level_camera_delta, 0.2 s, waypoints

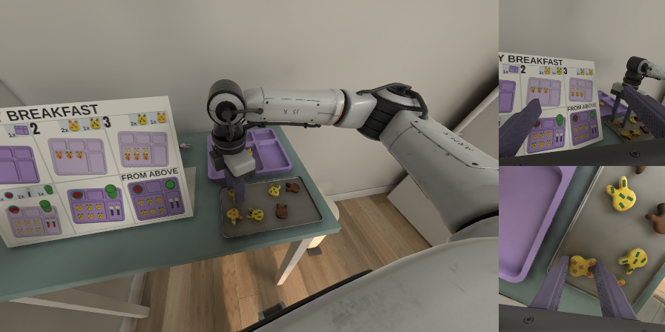R -39 383 279, 0 100 0, 51 0 -86, 41. L -367 159 54, 41 6 91, 86 -34 -37, 128. Base. Head -20 45. Camera 1263, 0 71 71, 100 0 0

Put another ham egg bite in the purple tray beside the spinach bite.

R494474513500495500498 L500500500 B500500500
